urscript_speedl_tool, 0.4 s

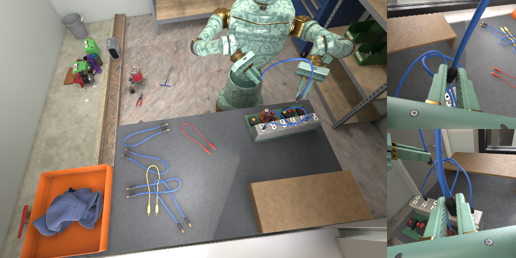R 239 681 580, 62 35 -70, -75 0 -66, 14. L 397 678 487, -39 53 -75, -89 0 46, 14. Base. Camera 1028, -6 89 45, 100 7 0

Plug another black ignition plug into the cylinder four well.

speedl(in_tool([0.000, 0.000, 0.000, 0.00, 0.00, 0.00]), a=5) # right
rq_move(254) # right
speedl(in_tool([0.000, 0.000, 0.000, 0.00, 0.00, 0.00]), a=5) # left
rq_move(255) # left
set_base([-0.103, 0.084, 0.004])
